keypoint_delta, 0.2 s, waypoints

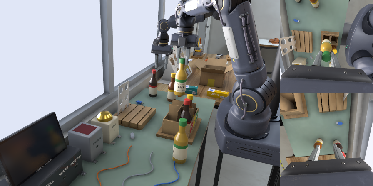R 127 330 1258, 0 100 -1, -92 0 40, 44. L 196 242 1008, 0 100 0, 92 0 -40, 27. Base. Camera 555, 1 37 93, 100 -2 0

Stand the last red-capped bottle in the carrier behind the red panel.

R482501556499500501499500501 L505513509476499513526499491
